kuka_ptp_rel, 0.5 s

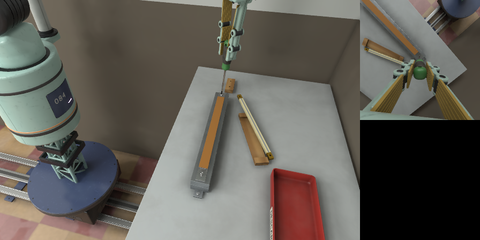R joints -8 31 103 0 46 -31, 766 103 223, 0 0 -100, -62 78 0, 32. Torso joints 147. Camera 815 -641 600, -20 70 -68, 96 27 -1

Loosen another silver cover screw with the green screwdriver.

PTP_REL {A1 0.13, A2 0.18, A3 -0.42, A4 0.06, A5 0.27, A6 43.98}
GRIP(0.2)
